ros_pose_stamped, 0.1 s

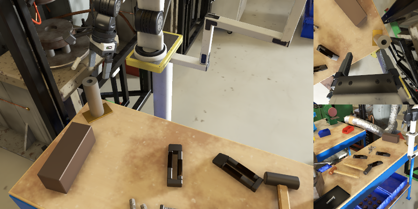R 442 -11 239, 30 -14 -94, -43 -90 0, 68. Camera 950 411 726, -64 -29 -71, -40 91 -2
pose: {position: {x: 0.4419, y: -0.0114, z: 0.2393}, orientation: {x: 0.961, y: -0.218, z: 0.166, w: 0.037}}
gripper: {position: 0.0680}

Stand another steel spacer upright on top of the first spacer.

pose: {position: {x: 0.4426, y: -0.0079, z: 0.2403}, orientation: {x: 0.961, y: -0.218, z: 0.164, w: 0.035}}
